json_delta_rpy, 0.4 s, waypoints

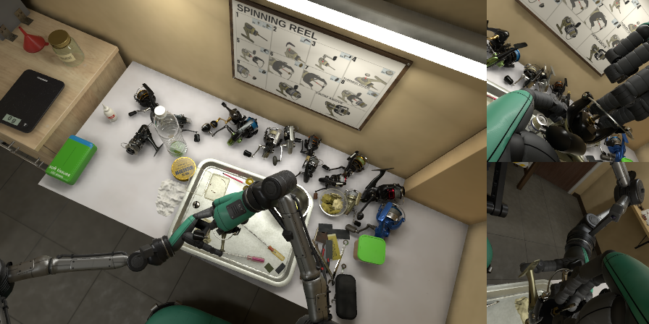R 524 7 230, 2 15 -99, -73 68 9, 10, tips 15 34 125, 24 59 125, 6 60 125, -10 40 66, -21 39 59. L 501 20 176, 19 -97 -16, -98 -20 2, 84, tips 14 5 125, 24 -91 126, 6 -97 126, -10 -43 56, -22 -42 51. Base. Camera 399 -78 1039, 34 12 -93, 35 -94 0

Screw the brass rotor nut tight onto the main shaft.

{"right": {"position": {"x": 0.2, "y": 2.2, "z": -12.3}, "grip": 0.10, "thumb": {"thumb_x": 0.1, "thumb_y": 0.0, "thumb_z": 0.0}, "index": {"index_x": 0.0, "index_y": 0.2, "index_z": 0.3}, "middle": {"middle_x": 0.0, "middle_y": 0.1, "middle_z": 0.4}, "ring": {"ring_x": -0.1, "ring_y": 0.1, "ring_z": 0.5}, "little": {"little_x": 0.1, "little_y": -0.2, "little_z": 0.1}}, "left": {"position": {"x": 0.2, "y": 0.1, "z": -0.2}, "rotation": {"roll": 0.0, "pitch": -0.1, "yaw": 0.0}, "grip": 0.73, "thumb": {"thumb_x": 1.4, "thumb_y": -32.9, "thumb_z": 2.1}, "index": {"index_x": -0.9, "index_y": 17.3, "index_z": -0.1}, "middle": {"middle_x": -0.2, "middle_y": 15.9, "middle_z": -1.0}, "ring": {"ring_x": -0.3, "ring_y": 0.5, "ring_z": -0.2}, "little": {"little_x": 0.4, "little_y": 0.0, "little_z": -0.1}}, "base": {"forward": 0.3, "left": -0.3, "turn_left": 0.0}}
